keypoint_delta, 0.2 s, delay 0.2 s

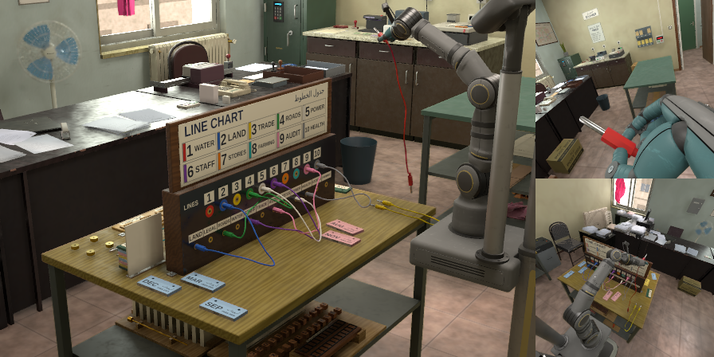R 364 337 2358, -62 50 60, 70 1 72, 2, tips 14 29 89, 15 49 91, 6 38 53. Base. Camera 942, 0 32 95, 100 1 0

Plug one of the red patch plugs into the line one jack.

R500500500502500504496500497t504523484i506477481m500500501 B500500500
